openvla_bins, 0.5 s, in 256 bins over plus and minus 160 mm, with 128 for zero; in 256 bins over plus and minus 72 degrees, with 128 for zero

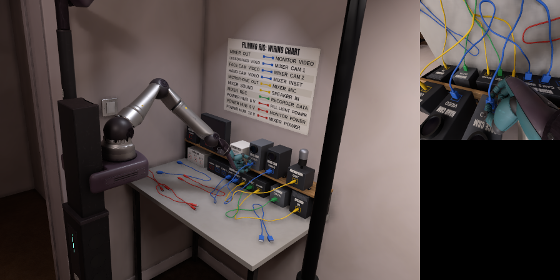R 208 121 1733, 100 6 5, -7 95 31, 0, tips 20 35 107, 19 56 109, 6 44 64, -10 41 57, -20 38 54. Base. Camera 858, 5 -94 -34

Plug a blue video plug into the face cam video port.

130 127 130 128 128 128 0 128 128 128 128 128 128 128 128 128 128 128 128 128 128 128 128 128 128
